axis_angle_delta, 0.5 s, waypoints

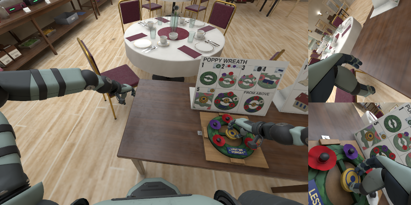R 361 -402 54, -2 1 -100, 98 20 -1, 28, tips 13 19 104, 20 59 105, 5 59 105, -9 34 55. L 560 113 98, 0 0 -100, -81 58 0, 60, tips 12 -3 105, 20 -76 105, 6 -76 105, -8 -34 56. Base. Camera 129 -5 604, 62 -3 -79, -5 -100 0

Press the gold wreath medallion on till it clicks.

right position: 0.0 0.0 -1.5; gripper: 2.9; thumb: 0.0 0.0 0.0; index: 0.0 0.0 0.0; middle: 0.0 0.1 0.0; ring: 0.0 0.0 0.1
left position: -0.1 0.1 0.0; gripper: 6.0; thumb: 0.0 0.0 0.0; index: 0.0 0.0 0.0; middle: 0.0 0.0 0.0; ring: 0.0 0.0 -0.1
base: 0.0 0.0 0.0
